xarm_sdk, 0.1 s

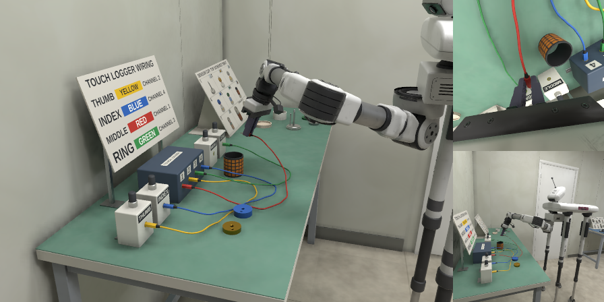R 746 -72 125, 34 -1 -94, 33 94 11, 12. Base. Camera 398 1232 563, 29 -89 -35, -95 -31 -1
arm.set_servo_cartesian([745.5, -72.4, 124.7, 173.5, 19.0, 158.7])
arm.set_gripper_position(89)
base.move(0.0, 0.0, 0.0)

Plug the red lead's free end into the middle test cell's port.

arm.set_servo_cartesian([778.3, -54.2, 123.6, 172.4, 18.8, 167.3])
arm.set_gripper_position(3)
